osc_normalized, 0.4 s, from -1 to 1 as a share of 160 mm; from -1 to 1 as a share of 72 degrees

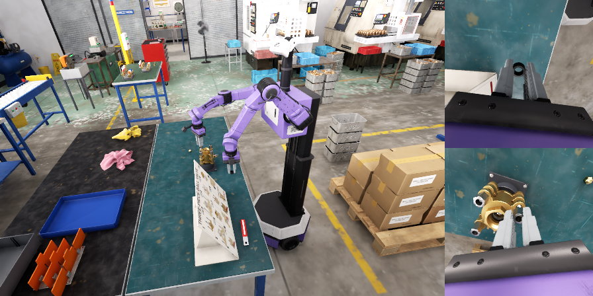R 601 -32 173, 0 0 -100, 36 -93 0, 16. L 461 211 101, 0 0 -100, -98 21 0, 21. Base. Camera 734 1254 982, -18 -81 -55, -97 25 -6

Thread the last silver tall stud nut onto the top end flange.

[-0.003, 0.001, -0.053, 0.000, 0.000, 0.000, 1.00, 0.000, 0.000, 0.000, 0.000, 0.000, 0.000, 0.77, 0.000, 0.000, 0.000]
